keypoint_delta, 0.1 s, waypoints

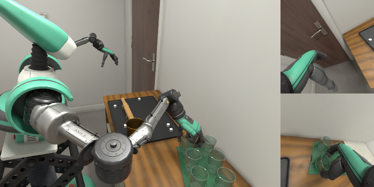R 217 496 560, 0 100 0, 92 0 -39, 53, tips 14 11 124, 24 80 125, 6 78 125, -10 42 56, -22 41 51. L -220 364 1233, 0 100 0, -85 0 -53, 96, tips 15 12 123, 21 -104 125, 4 -107 126, -13 -107 122, -28 -103 103. Base. Camera 1387, 1 44 90, 100 -2 0

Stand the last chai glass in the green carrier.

R500500500489500504511500496t501494500i500507500m500508500r500498502l500499502 L500500499499500500499500500t500499500i500498500m500500500r500501500l500498499 B500500500
